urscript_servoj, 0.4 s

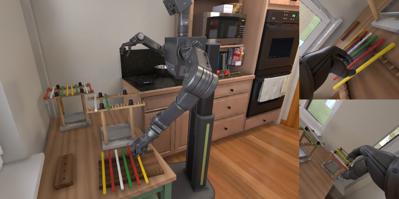R joints 131 113 -103 123 107 -61 -15, 393 -389 491, 34 19 -92, 81 44 39, 38, tips 12 13 105, 20 64 106, 5 65 106, -8 34 56, -18 33 50. L joints 60 73 -123 115 -17 -48 117, 366 336 73, 8 1 -100, -99 -12 -8, 21, tips 12 -22 105, 20 -56 105, 5 -56 105, -9 -34 56, -18 -33 50. Torso joints 839. Base. Camera 424 1023 614, -15 -93 -35, -99 17 -2
servoj([2.2858, 1.9649, -1.7956, 2.1555, 1.8627, -1.0708, -0.2686]) # right
rq_move(133) # right
set_thumb([0.012, 0.013, 0.105]) # right
set_index([0.020, 0.064, 0.106]) # right
set_middle([0.005, 0.065, 0.106]) # right
set_ring([-0.008, 0.034, 0.056]) # right
set_little([-0.018, 0.033, 0.050]) # right
servoj([1.0520, 1.2678, -2.1512, 2.0090, -0.2894, -0.8382, 2.0481]) # left
rq_move(188) # left
set_thumb([0.012, -0.022, 0.105]) # left
set_index([0.020, -0.056, 0.105]) # left
set_middle([0.005, -0.056, 0.105]) # left
set_ring([-0.009, -0.034, 0.056]) # left
set_little([-0.018, -0.033, 0.050]) # left
set_torso([0.839])
set_base([0.000, 0.000, 0.0000])

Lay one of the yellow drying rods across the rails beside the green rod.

rq_move(134) # right
set_middle([0.005, 0.065, 0.105]) # right
set_little([-0.017, 0.033, 0.050]) # right
servoj([1.0380, 1.2480, -2.1482, 1.9827, -0.2984, -0.8367, 2.0651]) # left
rq_move(189) # left
set_little([-0.018, -0.032, 0.050]) # left
set_base([0.000, 0.000, -0.0003])
